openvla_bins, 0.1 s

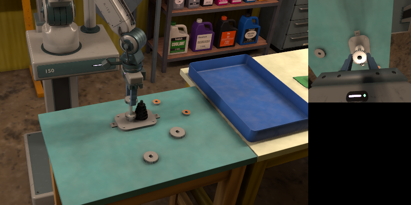R -81 -16 1334, -6 81 58, -31 -57 76, 42. Base. Camera 1676, 7 -81 -58

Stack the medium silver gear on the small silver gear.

128 130 130 128 128 128 73 128 128 128
